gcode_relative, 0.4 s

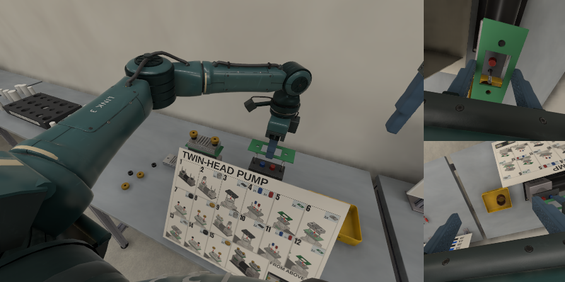R 394 -137 477, 0 0 -100, 0 100 0, 110. L 543 76 247, 0 1 -100, 100 6 0, 55. Base. Head 29 40. Camera 104 40 612, 67 37 -64, 48 -88 0

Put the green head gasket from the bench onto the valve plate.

T2 G91 G1 X-0.1 Y-1.4 Z-12.7 A0.0 B0.0 C0.0 S44.8
